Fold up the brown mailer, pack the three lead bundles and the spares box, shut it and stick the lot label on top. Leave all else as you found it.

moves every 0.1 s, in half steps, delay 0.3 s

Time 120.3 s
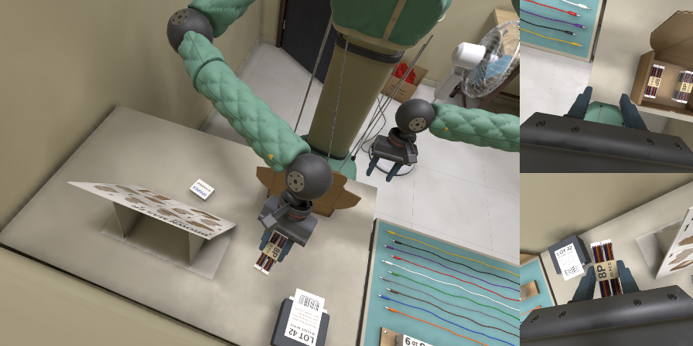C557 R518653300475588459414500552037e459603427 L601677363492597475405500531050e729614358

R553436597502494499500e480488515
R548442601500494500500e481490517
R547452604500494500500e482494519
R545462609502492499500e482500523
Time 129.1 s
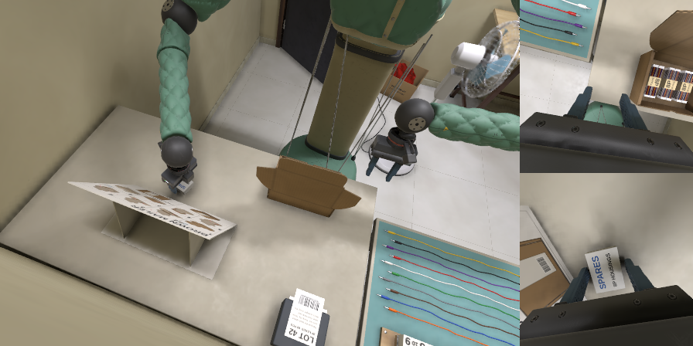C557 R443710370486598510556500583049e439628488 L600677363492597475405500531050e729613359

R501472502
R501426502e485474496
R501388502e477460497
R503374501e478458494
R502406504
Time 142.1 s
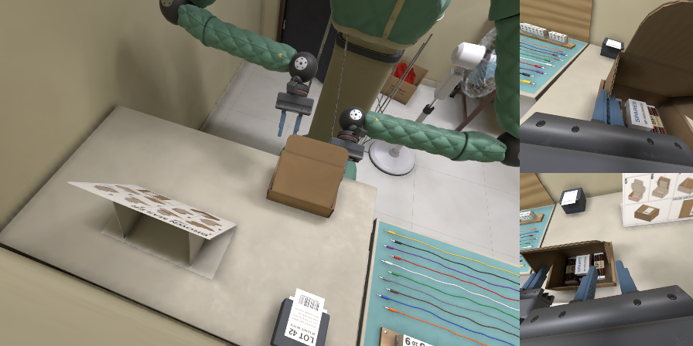C557 R528665390489570430401493508042e432621500 L572685363473533409404498528002e708657383

R481458495536444513500
R481458497536444513508
R485464496534446514500
R493466490534446514503
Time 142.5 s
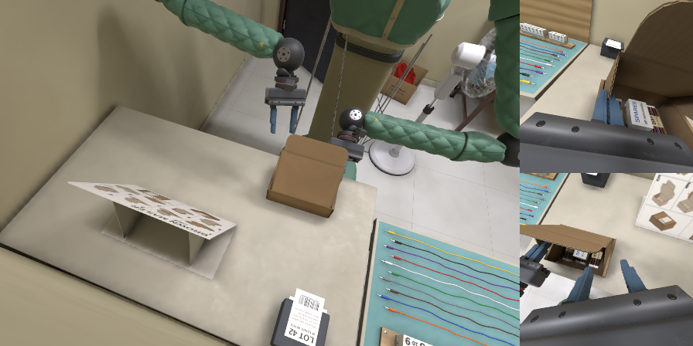C557 R524657389505585448406486467058e424600496 L571685363473533409404498528002e708658383

R507472475534448514500
R524474459532452513500e518460390
R549482442529454511500e537474360
R568492431529456511500e555486341
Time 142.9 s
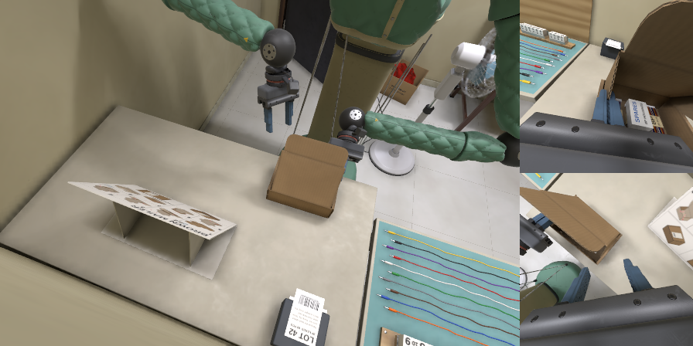C557 R522652387512595470424489436061e422586485 L571685363473533409404498528002e708658383

R580498424529456511500e571490332
R579500425526458510500e579490344
R571504437522462510500
R561512454519466509500
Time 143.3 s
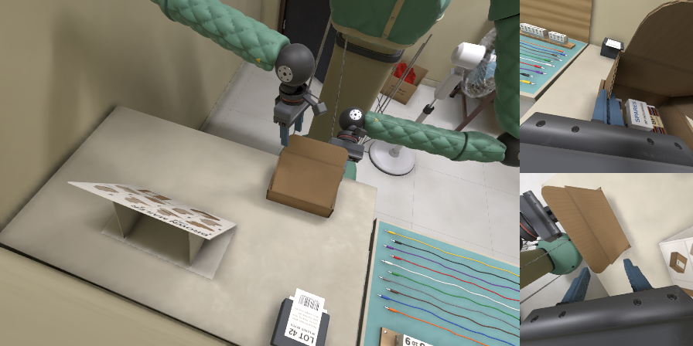C557 R534650373510599495449500414061e432582455 L571685363473533409404498528002e708657383

R538528486511480506500
R522542515
R509540531
R507526532
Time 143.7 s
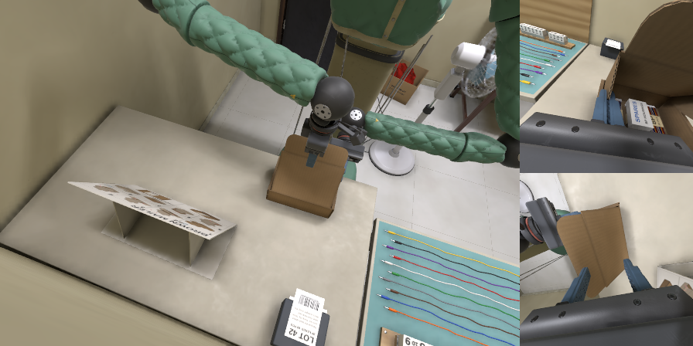C557 R547655363503599511470511405061e445581433 L572685363473532409404498528002e708657383

R505522526
R506524524496500502500
R505528517493500503500e500512504 L501498502
R503530512490500502500
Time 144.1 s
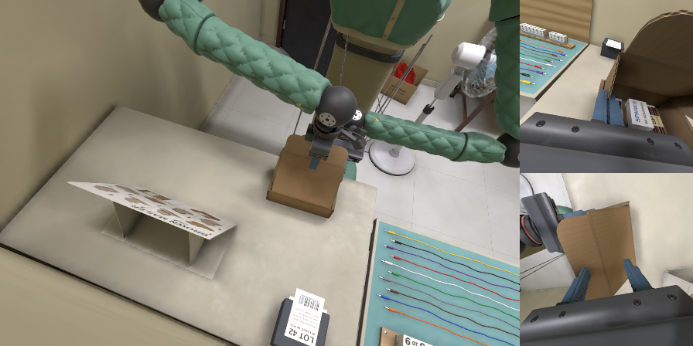C557 R549661369503599510470510405061e445586435 L572685363473532409404498528002e708658383

R501534506488500503500
R498532501486500504500
R497522499
R497510499494500502500
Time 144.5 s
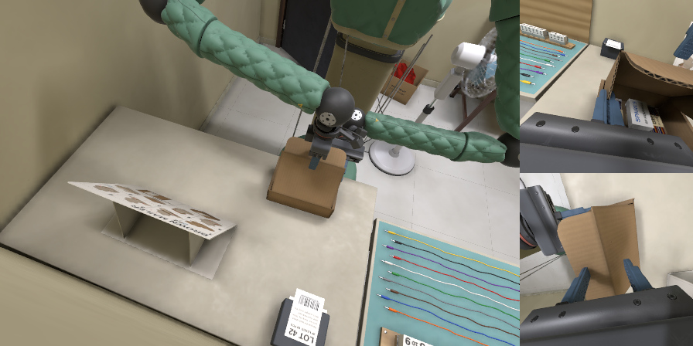C557 R549667370501600503470503405061e445588436 L572685363473532409404498528002e708657383

hold
hold
hold
R495512493493500503500
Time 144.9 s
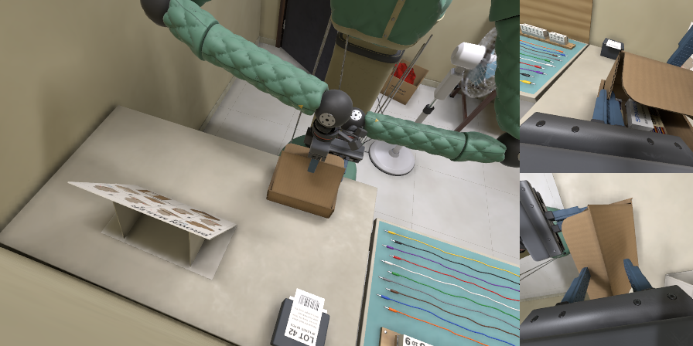C557 R549669370500600500470500405061e445590437 L572685363473532409404498528002e708658383

R493520483488500503500
R494518485490500502500
R496506495
R500492509502500499500
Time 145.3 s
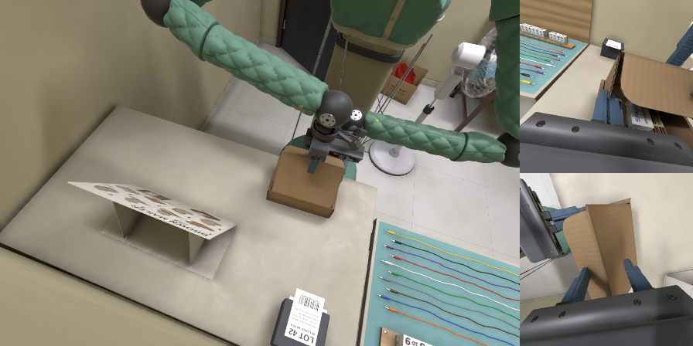C557 R548672368499600496470495405061e445591437 L572685363473532409404498528002e708657383

R503482516508500499500
R505474515512500497500
R503474512512500497500 L500498504500500500515
R501480508
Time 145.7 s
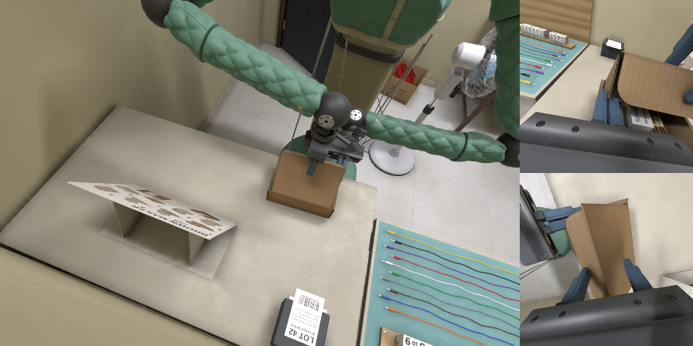C557 R549670370500600499470499405061e445591437 L572685363473533409404498528002e708658383

hold
hold
hold
hold
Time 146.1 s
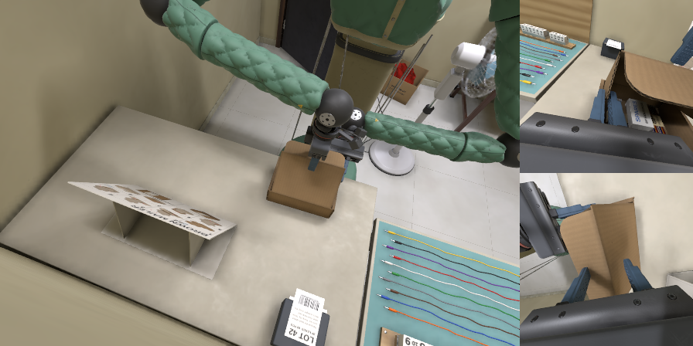C557 R549667371501600503470503405061e445589436 L572685363473533409404498528017e708658383

L503496507
L513482540
L525470572500504500509e515504515
L529472566505518491500e535478496
R501498502 L524484531509536481516e557442465
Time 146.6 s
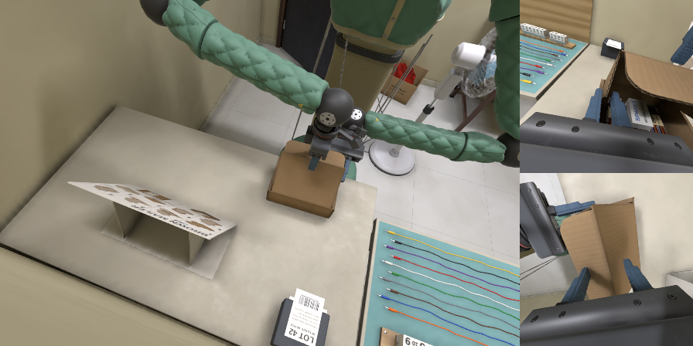C557 R549667371501600503470503405061e445589437 L573684366473533409404498528017e709658384

L519494505511548476500e568414446
L519498494512554473507e571396439
L520498491514556472500e571384437
L520498491516556471508
